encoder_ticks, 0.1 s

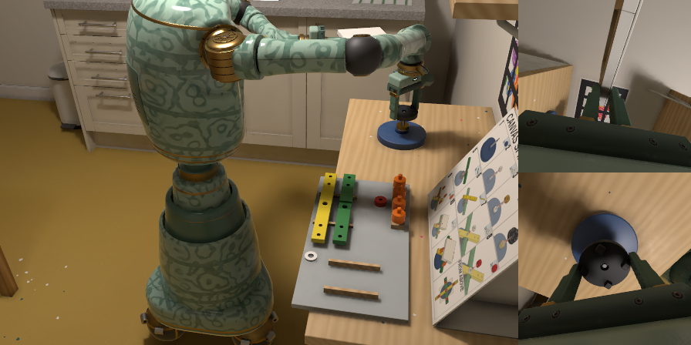R joints 105 37 -109 79 -108 91 -93, 571 -249 91, 0 0 -100, -96 -26 0, 75. L joints 68 42 -90 125 -9 -75 -156, 539 73 175, 94 -35 -3, 3 0 100, 15. Torso joints 311. Base. Camera -225 -1453 870, 23 79 -57, 95 -31 -5
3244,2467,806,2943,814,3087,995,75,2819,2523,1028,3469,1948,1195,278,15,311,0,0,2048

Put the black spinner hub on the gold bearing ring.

3235,2465,806,2939,812,3079,998,64,2818,2523,1027,3469,1945,1195,279,7,311,0,0,2048
